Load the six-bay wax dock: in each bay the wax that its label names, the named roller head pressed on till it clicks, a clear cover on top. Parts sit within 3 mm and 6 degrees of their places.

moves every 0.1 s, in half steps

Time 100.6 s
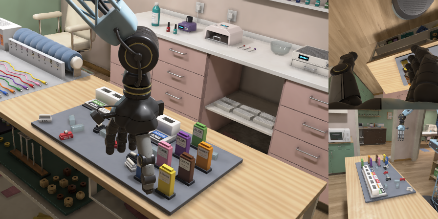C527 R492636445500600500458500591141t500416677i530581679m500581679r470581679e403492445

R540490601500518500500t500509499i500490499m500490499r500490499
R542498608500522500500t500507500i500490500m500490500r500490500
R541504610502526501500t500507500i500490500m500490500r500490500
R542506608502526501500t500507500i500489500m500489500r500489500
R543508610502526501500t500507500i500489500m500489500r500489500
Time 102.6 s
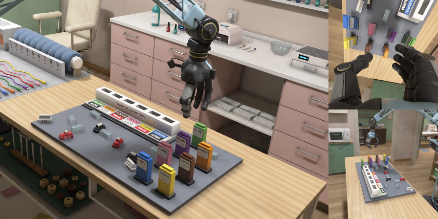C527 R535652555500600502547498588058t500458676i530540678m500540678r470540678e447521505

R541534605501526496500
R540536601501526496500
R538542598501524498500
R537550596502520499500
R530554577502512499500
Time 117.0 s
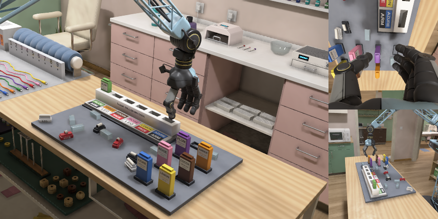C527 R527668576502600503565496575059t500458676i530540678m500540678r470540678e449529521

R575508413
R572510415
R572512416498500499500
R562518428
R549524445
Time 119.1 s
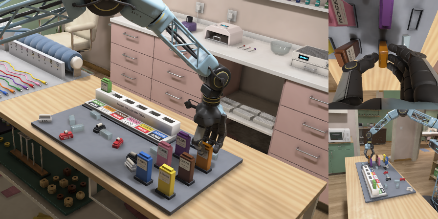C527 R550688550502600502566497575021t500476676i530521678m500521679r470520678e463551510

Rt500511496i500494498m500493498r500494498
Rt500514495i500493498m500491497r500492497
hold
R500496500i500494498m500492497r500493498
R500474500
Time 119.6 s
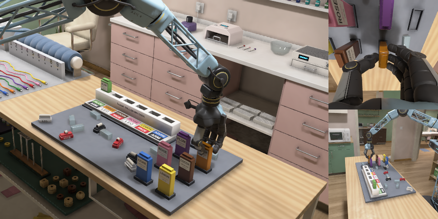C527 R550688550502600502565497575019t500478675i530519677m500520678r470519677e463550510

R500446500
R495412505e479446486
R486396513e472436488
R475394530e464432502
R462404547e460434516
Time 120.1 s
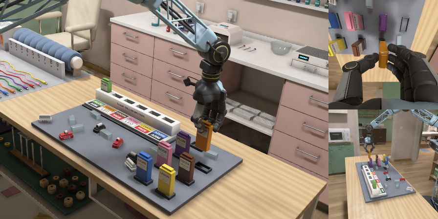C527 R546665554503600503566496575019t500478675i530519677m500520678r470519678e457537508

R448418564e457438525
R442432573e458444532
R434448577502500501500e459452536
R430458584e459458536
R428468585
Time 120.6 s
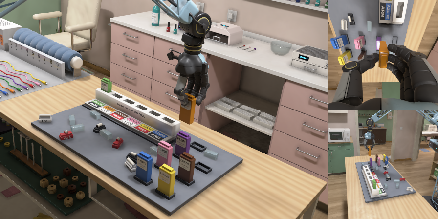C527 R530651574503600503565495575019t500478675i530519677m500520678r470519678e446523516

R429474588
R427482587
R427486589
R427492589
R427496589
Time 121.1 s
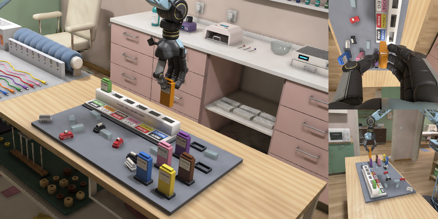C527 R511647596503600503565495575019t500478675i530519677m500520678r470519678e436517527

R425500589
R425500589
R425504587502500501500
R427508587
R427512587
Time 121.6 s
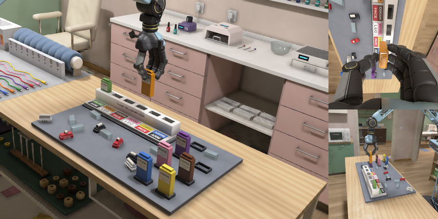C527 R492649619503600504566495575019t500478675i530519677m500520678r470519678e429516540

R427514589501500498500
R427516587
R427518587
R428524585502500501500
R428526585
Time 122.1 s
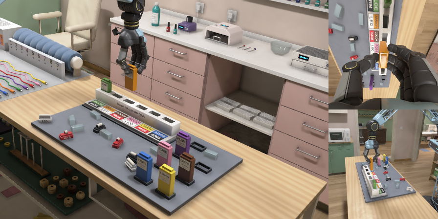C527 R473654641503600504566495575019t500478675i530519677m500520678r470519678e421520555

R428530584
R434534579e479532552
R449538560e485532544
R466538540e493528533
R482528520502500499500e497518518
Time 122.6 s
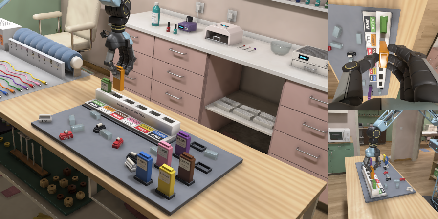C527 R459663657503600504566495575019t500478675i530519677m500520678r470519678e416528567

R494518507
R500508500
R501504498
hold
hold
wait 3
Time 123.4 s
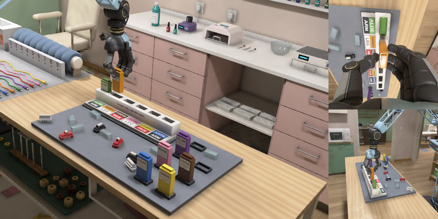C527 R459665658504600505566494575019t500478675i530519677m500520678r470519678e416529568

R500506500498498501500
R502514501496496501500
R502524501496496501500
R502526501498496501500
R501528498
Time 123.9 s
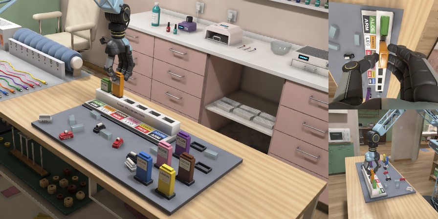C527 R460670658503600502563496577019t500478675i530519677m500520678r470519678e418533570

R501532498
R498540499
R500546500
R500542500
R500536500
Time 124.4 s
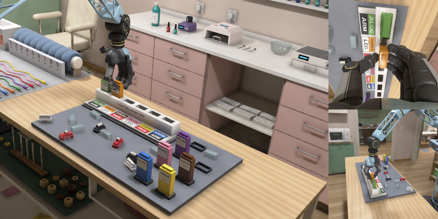C527 R459681658503600502563497577019t500478675i530519677m500520678r470519678e419539573

R500522500
R501516498t500512496i500493498m500493498r500492497
R501508498
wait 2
Rt500509497i500495499m500495499r500494498
R500500500t500503499i500498499m500498499r500498499
Rt500499500i500501500m500501500r500501500
hold
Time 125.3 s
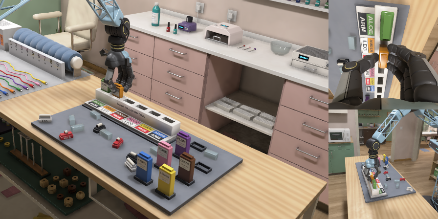C527 R459683658503600502563496577021t500476675i530520677m500521678r470520678e420541574

Rt500499500i500501500m500501500r500501500
Rt500499500i500501500m500501500r500501500
Rt500497500i500503500m500503500r500503500
R501496498t500492500i500507500m500507500r500508500
R505474491t500489500i500511500m500510500r500511500
R512452480t500488500i500512500m500511500r500512500
R526440453t500488500i500513500m500512500r500512500
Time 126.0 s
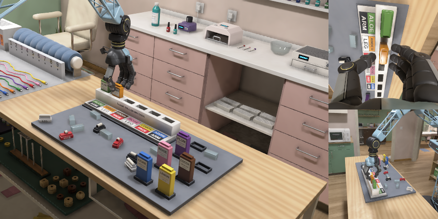C527 R461679656503600503563496577042t500466676i530531678m500531678r470531678e420538572

R539444428m500509500r500509500
R551454408499502502500r500506500
R555464403
R555474401
R555480401
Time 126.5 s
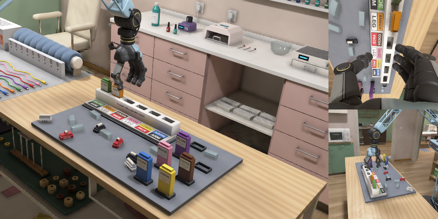C527 R473668634503600503564496577059t500458676i530540678m500540678r470540678e424525556

R555484401
R558486400
R558490400500502500500e529478435
R556492399e529482435
R556494399
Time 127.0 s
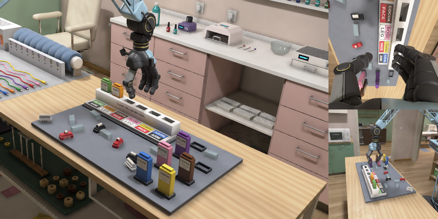C527 R487665609503600503564496576059t500458676i530540678m500540678r470540678e431518540

R556496398
R558498400
R558500398
R558500400
R556500399500502500500
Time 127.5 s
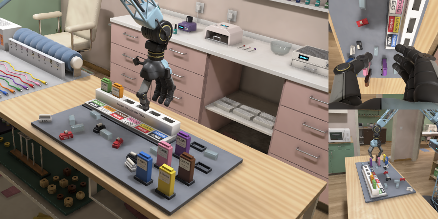C527 R502664583503600503564496576059t500458676i530540678m500540678r470540678e437516524

R556502399
R556506399
R558508400
R558508400
R556510399498502499500
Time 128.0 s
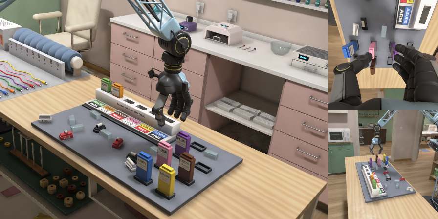C527 R517666557502600503565496576059t500458676i530540678m500540678r470540678e444518509

R554514399
R555518403
R554522407500500500500e531530442
R542530427
R529532448
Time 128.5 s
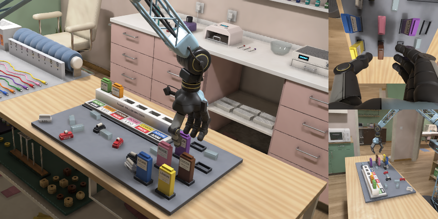C527 R531671533502600503566497575059t500458676i530540678m500540678r470540678e451524496

R513526477
R504516493
R498510499
R498508501
hold
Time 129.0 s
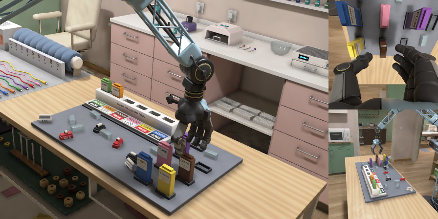C527 R532675530502600503565497575059t500458676i530540678m500540678r470540678e453527494

hold
hold
R502514501t500501500i500499500m500498500r500499500
R502530501t500505500i500496500m500495500r500495500
R501542502t500508500i500492500m500491500r500492500
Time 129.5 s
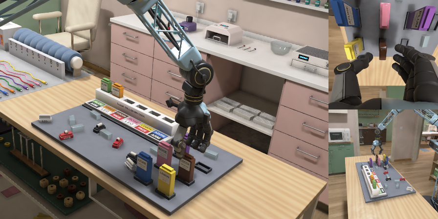C527 R533680531502600503565497575054t500460676i530538678m500537678r470538678e454529495

R500542500500498500500t500511500i500490500m500489500r500489500
R498540499t500512500i500489500m500489500r500489500
R501534498t500511500i500489500m500489500r500488500
R500524500t500511500i500489500m500489500r500488500
R500514500t500506500i500491500m500495500r500495500
